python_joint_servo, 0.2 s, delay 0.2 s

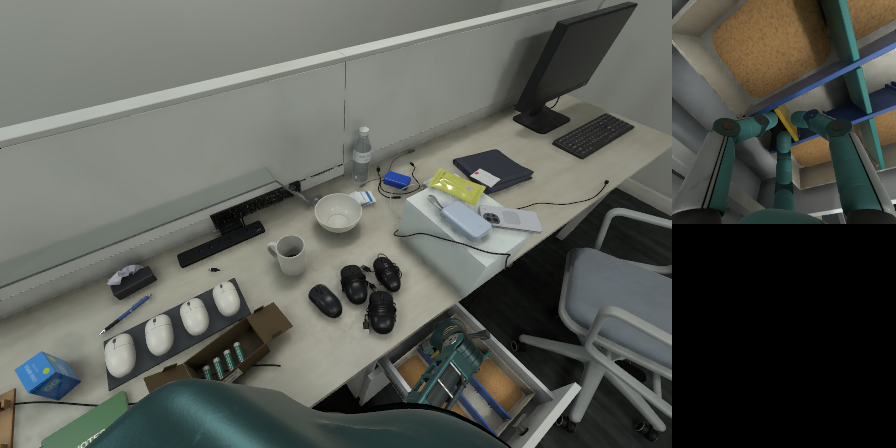R joints 4 7 78 21 -47 151, 487 6 594, 3 5 -100, -96 -28 -4, 19, tips 0 -18 152, 16 9 153, -15 9 152. Torso joints 579. Base. Head 41 49. Camera 89 51 1471, 49 43 -76, 66 -75 0
arm.servo_j([0.075, 0.121, 1.365, 0.371, -0.822, 2.638])
arm.gripper.move(0.019)
arm.move_thumb(0.000, -0.018, 0.152)
arm.move_index(0.016, 0.009, 0.153)
arm.move_middle(-0.015, 0.009, 0.152)
torso.move(0.579)
base.move(0.000, 0.000, 0.000)
head.move(0.718, 0.858)

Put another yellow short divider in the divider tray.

arm.servo_j([0.078, 0.105, 1.492, 0.341, -0.927, 2.684])
